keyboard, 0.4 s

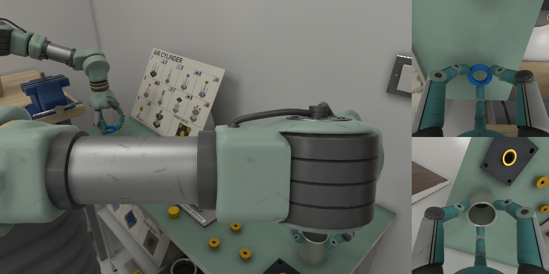R 218 497 443, 0 100 0, -67 0 75, 52, tips 0 -31 146, 31 18 147, -30 18 147. L -366 512 963, 0 100 0, -27 0 -96, 45, tips 0 28 146, 26 -15 146, -28 -17 146. Base. Camera 566, -1 50 86, 100 3 0

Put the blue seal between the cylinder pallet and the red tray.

R> x15 L> d32 r7 s45 q8 x15
